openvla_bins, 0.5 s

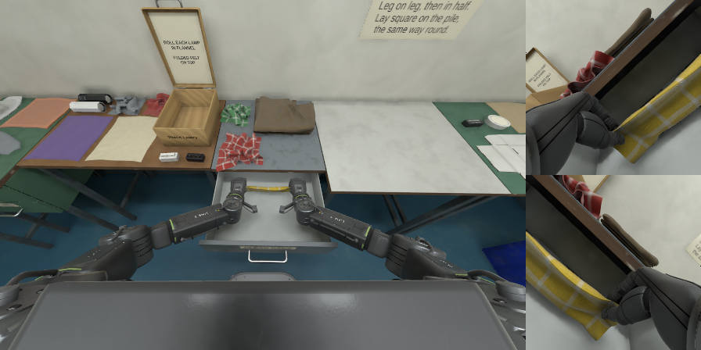R 130 53 794, -2 11 99, -3 -99 11, 0, tips 13 30 106, 19 42 105, 4 43 107, -11 38 102, -23 39 92. L -84 50 797, 3 11 99, -6 99 -11, 0, tips 12 -30 106, 16 -43 106, 3 -43 107, -10 -38 102, -23 -39 92. Base. Head 0 56. Camera 1389, 0 -56 -83

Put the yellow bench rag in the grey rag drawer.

128 154 124 106 129 127 1 128 128 128 128 128 128 128 128 128 128 128 128 128 128 128 127 154 124 107 126 129 0 128 128 128 128 128 128 128 128 128 128 128 128 128 128 128 128 128 128 128 128
